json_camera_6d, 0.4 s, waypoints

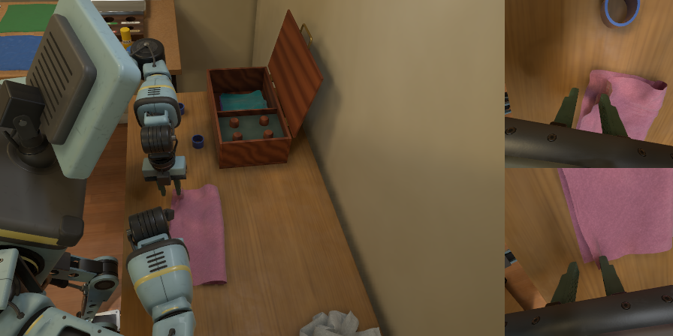R -210 259 975, 1 66 75, 100 -7 4, 32. L -236 66 1145, 1 66 75, 100 -6 4, 32. Base. Camera 959, 7 -66 -74
{"right": {"position": [-0.210, 0.259, 0.975], "rotation": [-0.076, -0.748, 0.660, 0.997, -0.067, 0.040], "gripper": 0.032}, "left": {"position": [-0.236, 0.066, 1.145], "rotation": [-0.065, -0.746, 0.662, 0.998, -0.055, 0.035], "gripper": 0.032}, "base": [0.000, 0.000, 0.000]}

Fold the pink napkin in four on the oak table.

{"right": {"position": [-0.208, 0.237, 0.951], "rotation": [-0.076, -0.747, 0.660, 0.997, -0.065, 0.042], "gripper": 0.032}, "left": {"position": [-0.234, 0.044, 1.120], "rotation": [-0.066, -0.747, 0.662, 0.998, -0.055, 0.036], "gripper": 0.032}, "base": [0.000, 0.000, 0.000]}
